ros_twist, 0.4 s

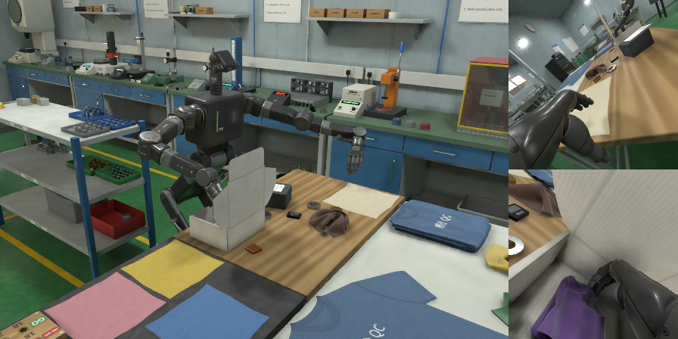R 576 -450 859, 16 1 -99, 98 7 16, 12, tips 15 35 124, 21 64 125, 4 60 125, -13 58 122, -28 60 109. L 648 303 880, 12 -33 -94, -37 86 -35, 96, tips 15 10 123, 21 -102 126, 4 -103 125, -13 -104 122, -28 -102 103. Base. Camera 1576 -1503 1659, -61 70 -36, 75 66 1

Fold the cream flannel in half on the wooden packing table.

right_twist: {linear: {x: -0.020, y: 0.003, z: 0.099}, angular: {x: -0.02, y: 0.13, z: 0.00}}
right_gripper: {position: 0.020}
right_thumb: {thumb_x: 0.000, thumb_y: -0.014, thumb_z: -0.001}
right_index: {index_x: 0.000, index_y: 0.000, index_z: 0.000}
right_middle: {middle_x: 0.000, middle_y: 0.013, middle_z: 0.000}
right_ring: {ring_x: 0.000, ring_y: 0.018, ring_z: 0.000}
right_little: {little_x: 0.000, little_y: 0.018, little_z: 0.000}
left_twist: {linear: {x: 0.000, y: 0.000, z: 0.000}, angular: {x: 0.00, y: 0.00, z: 0.00}}
left_gripper: {position: 0.096}
left_thumb: {thumb_x: 0.000, thumb_y: 0.000, thumb_z: 0.000}
left_index: {index_x: 0.000, index_y: 0.000, index_z: 0.000}
left_middle: {middle_x: 0.000, middle_y: 0.000, middle_z: 0.000}
left_ring: {ring_x: 0.000, ring_y: 0.000, ring_z: 0.000}
left_little: {little_x: 0.000, little_y: 0.000, little_z: 0.000}
cmd_vel: {linear: {x: 0.000, y: 0.000}, angular: {z: 0.000}}
